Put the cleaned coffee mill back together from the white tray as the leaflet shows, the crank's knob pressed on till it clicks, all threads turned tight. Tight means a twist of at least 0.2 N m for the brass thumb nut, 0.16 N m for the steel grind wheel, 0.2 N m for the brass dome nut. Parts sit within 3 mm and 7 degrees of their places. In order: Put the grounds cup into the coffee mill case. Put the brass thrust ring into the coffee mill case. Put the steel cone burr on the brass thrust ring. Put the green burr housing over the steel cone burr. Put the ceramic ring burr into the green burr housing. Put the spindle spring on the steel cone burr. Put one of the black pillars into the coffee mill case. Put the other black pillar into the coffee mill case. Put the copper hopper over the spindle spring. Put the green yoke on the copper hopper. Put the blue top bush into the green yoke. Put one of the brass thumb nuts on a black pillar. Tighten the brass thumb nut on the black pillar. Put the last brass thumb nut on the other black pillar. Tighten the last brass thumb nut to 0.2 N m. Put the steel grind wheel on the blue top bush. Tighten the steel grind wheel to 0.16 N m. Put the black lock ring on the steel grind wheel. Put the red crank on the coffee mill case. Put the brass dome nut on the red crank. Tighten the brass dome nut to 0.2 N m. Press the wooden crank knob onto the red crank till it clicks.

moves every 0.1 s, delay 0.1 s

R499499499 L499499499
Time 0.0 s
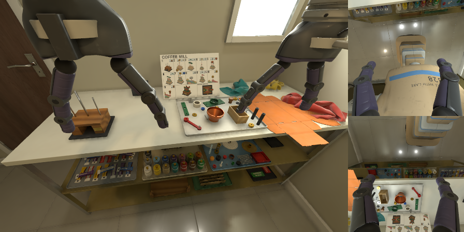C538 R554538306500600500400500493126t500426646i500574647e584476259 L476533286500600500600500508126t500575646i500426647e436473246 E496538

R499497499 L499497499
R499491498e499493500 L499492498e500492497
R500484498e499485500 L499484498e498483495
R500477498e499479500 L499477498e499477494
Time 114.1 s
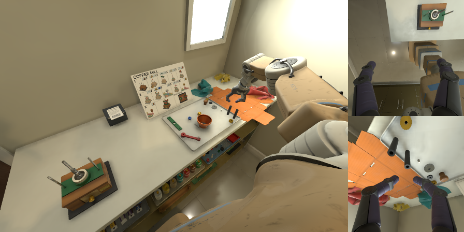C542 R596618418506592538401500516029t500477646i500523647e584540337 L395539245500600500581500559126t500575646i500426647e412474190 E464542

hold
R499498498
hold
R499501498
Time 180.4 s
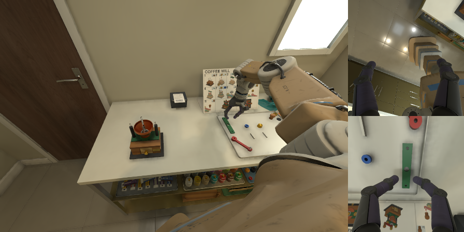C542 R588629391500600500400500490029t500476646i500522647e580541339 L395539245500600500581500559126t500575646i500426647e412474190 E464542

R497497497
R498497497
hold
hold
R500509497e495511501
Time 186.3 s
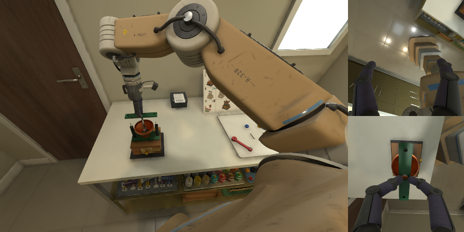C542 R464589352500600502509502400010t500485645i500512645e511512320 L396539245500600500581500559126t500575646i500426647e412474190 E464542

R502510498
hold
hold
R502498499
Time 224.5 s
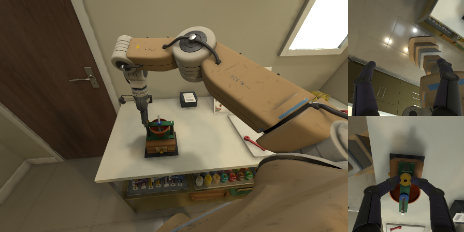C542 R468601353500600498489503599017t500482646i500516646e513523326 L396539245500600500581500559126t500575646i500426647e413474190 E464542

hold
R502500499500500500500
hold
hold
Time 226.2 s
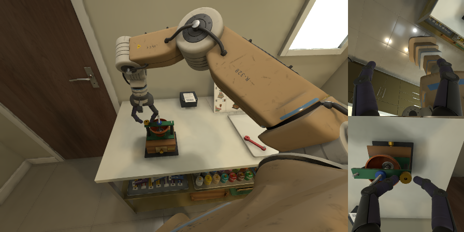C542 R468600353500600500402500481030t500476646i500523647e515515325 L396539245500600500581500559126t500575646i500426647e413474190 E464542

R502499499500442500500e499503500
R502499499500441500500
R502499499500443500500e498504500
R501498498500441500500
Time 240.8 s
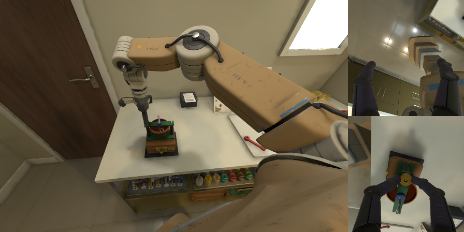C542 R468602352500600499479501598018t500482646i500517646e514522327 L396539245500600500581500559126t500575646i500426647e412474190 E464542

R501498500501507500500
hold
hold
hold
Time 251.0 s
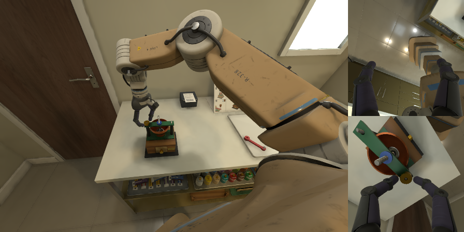C542 R468601353500600500446500416031t500476646i500523646e515516325 L396539245500600500581500559126t500575646i500426647e412474190 E464542

R501499499500441500500e497503499
R501498499500442500500i500501500e497503499
R502499499500442500500e498504500
R502499499500441500500e497503499
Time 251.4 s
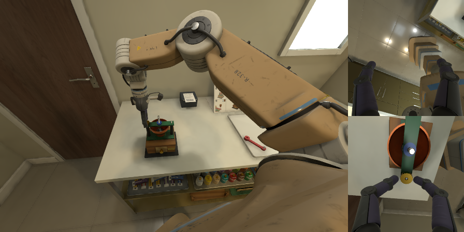C542 R468601353500600500527500404031t500476646i500524646e515516325 L396539245500600500581500559126t500575646i500426647e413474190 E464542

R502499499500442500500e498502499
R501499499500442500500e498501499
R502499499500441500500e498501499
R502498499500441500500e498501499
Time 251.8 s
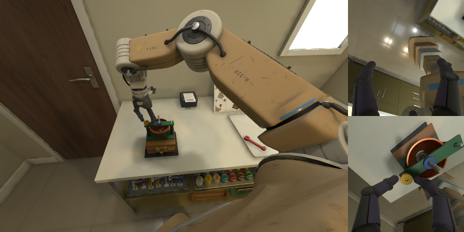C542 R468601353500600500589500455032t500476646i500524646e515517325 L396539245500600500581500559126t500575646i500426647e413474190 E464542

R502499499500445500500e500502500
R501498499500464501500
hold
R501499499500498500500
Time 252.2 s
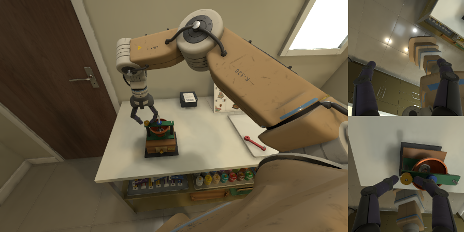C542 R468601353500600500599500516032t500476646i500524646e515516325 L396539245500600500581500559126t500575646i500426647e413474190 E464542

hold
R502499499
Rt500505500i500496500
hold
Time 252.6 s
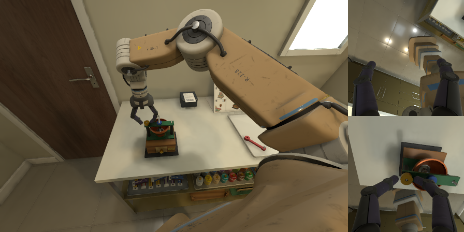C542 R468601353500600500599500517031t500476646i500524646e515516325 L396539245500600500581500559126t500575646i500426647e413474190 E464542

Rt500505500i500496500
Rt500505500i500496500
Rt500505500i500496500
Rt500499500i500499500
Rt500511495i500484494
Rt500522489i500469484
R501499499500502500500t500530483i500459475
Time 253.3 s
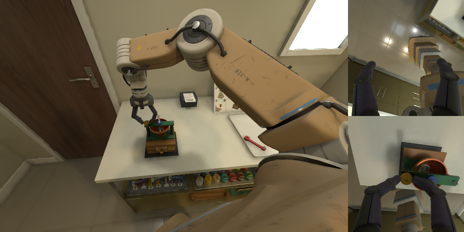C542 R468601353500600500599500517020t500482646i500519646e515516325 L396539245500600500581500559126t500575646i500426647e413474190 E464542

R501498499500514500500t500529484
R502498499500529500500
R502498499500544500500t500528485
R502499499500553500500
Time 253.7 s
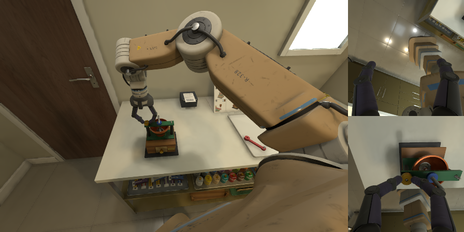C542 R468601353500600500600500497017t500484645i500518646e515517325 L396539245500600500581500559126t500575646i500426647e413474190 E464542

R502499499500557500500e497508501
R502499499500558500500e497504499
R501498498500557500500e497501498
R501498498500557500500
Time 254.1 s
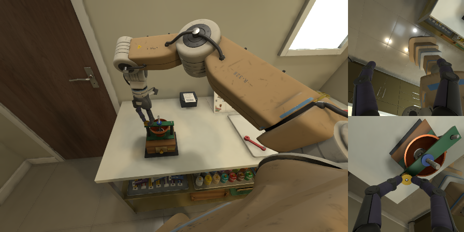C542 R468601353500600500568500427017t500484645i500518646e515520326 L396539245500600500581500559126t500575646i500426647e412474190 E464542

R501498498500558500500e496501498
R501500498500558500500
R501502500500557499500t500522488i500464478e497503498
R501502500500558500500e496502498
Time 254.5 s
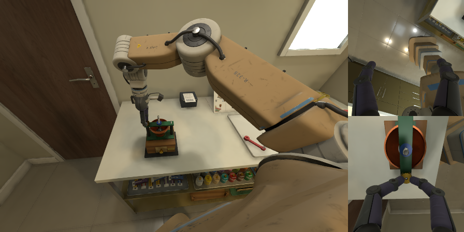C542 R468601353500600500493500400009t500489643i500515644e514520327 L396539245500600500581500559126t500575646i500426647e412474191 E464542

R501502499500557500500e497503499
R501502500500558500500e497503499
R501503500500558500500e497502499
R500503500500558500500e498502499
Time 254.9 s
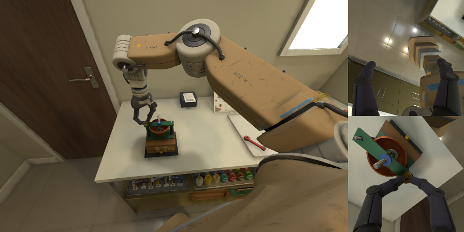C542 R468600353500600500422500437009t500489643i500515645e514520326 L395539245500600500581500559126t500575646i500426647e412474191 E464542

R500503500500558500500
R501503500500554500500e499503500
R501503500500536501500
R501503500500515501500
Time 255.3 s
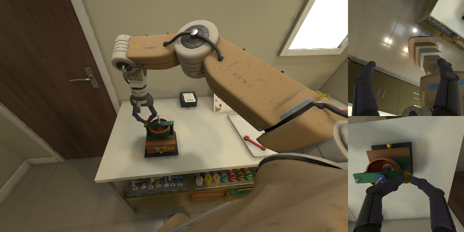C542 R468600353501600500401501512009t500488643i500514644e514520326 L395539245500600500581500559126t500575646i500426647e412474191 E464542

hold
hold
R501503499500512500500
R501503499500521500500e498504500
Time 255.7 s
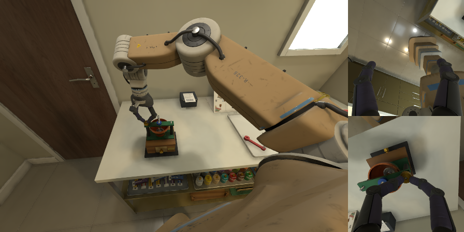C542 R468600353500600500403500525009t500488644i500514644e514519326 L395539245500600500581500559126t500575646i500426647e412474191 E464542

R501503499500517500500
hold
hold
Rt500524486
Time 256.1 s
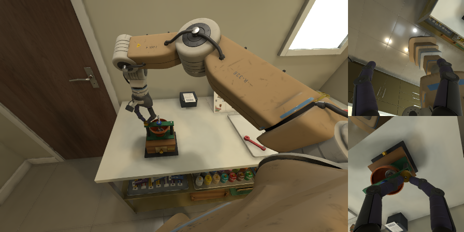C542 R468600353500600500410500543010t500488644i500514644e514519326 L395539245500600500581500559126t500575646i500426647e412474191 E464542

Rt500516491i500474486
Rt500500499i500493498
Rt500489502i500509502
Rt500487503i500512503
Rt500486503i500515503
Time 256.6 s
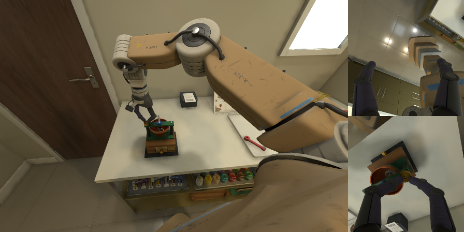C542 R468600353500600500410500544017t500485643i500518645e514520326 L396539245500600500581500559126t500575646i500426647e412474190 E464542

R502503497t500485503i500508501
Rt500484503i500502500
Rt500493502i500499500
Rt500502500
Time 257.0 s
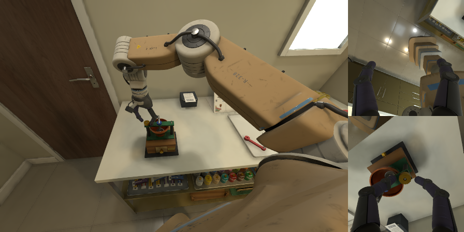C542 R468601353500600500410500544039t500470646i500526647e514520326 L396539245500600500581500559126t500575646i500426647e413474190 E464542

Rt500505500
Rt500505499
hold
R502496499t500501500i500501500
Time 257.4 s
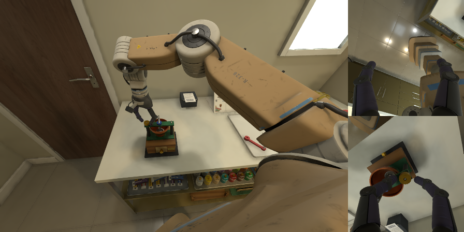C542 R468601353500600500410500544034t500474646i500525647e515520326 L396539245500600500581500559126t500575646i500426647e413474190 E464542

R503482499
R506467499500501500500e502479492
R518461502500503501500e516469497
R535465506500506500500e532470505
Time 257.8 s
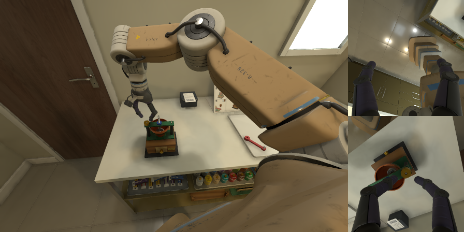C542 R469593353500600500410500544035t500474646i500526647e515516325 L396539245500600500581500559126t500575646i500426647e413474190 E464542

R552482510499509500500e547480516
R562498512499511500500
R566507514500512500500
R566508514500512499500
